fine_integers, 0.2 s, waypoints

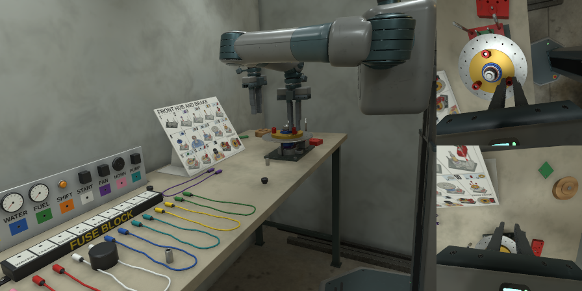R 578 -309 184, 0 0 -100, -38 -92 0, 28. L 373 -175 130, 0 0 -100, -98 20 0, 18. Base. Camera 130 1095 394, 42 -88 -24, -91 -41 -9
57757,-30905,18368,30794,-6151,-8,2829,37341,-17477,12996,19923,-24278,27,1801,0,0,0

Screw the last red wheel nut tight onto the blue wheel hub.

57747,-30916,18367,30780,-6147,-5,2829,37333,-17405,12816,19829,-24428,30,0,1,2,-2
